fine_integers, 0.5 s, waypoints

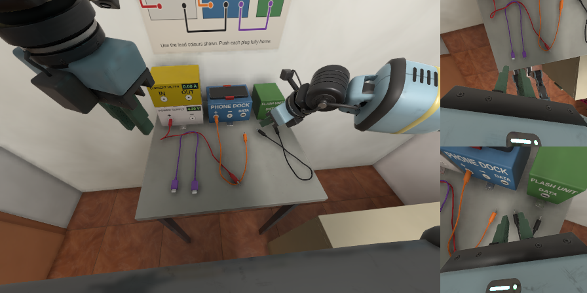R 586 -196 68, 46 29 -84, 54 -84 1, 21. L 408 110 251, 16 -6 -99, -41 -91 -1, 21. Base. Head -5 52. Camera 212 -7 427, 61 -5 -79, -9 -100 0
58598,-19631,6751,-27514,-8153,-8201,2105,40811,11012,25104,30376,-6512,2635,2147,0,0,0,-884,9060

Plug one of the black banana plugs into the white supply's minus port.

58963,-19467,1001,-27398,-8310,-8250,2105,40839,11034,25077,30377,-6515,2631,2147,5,2,1,-883,9060
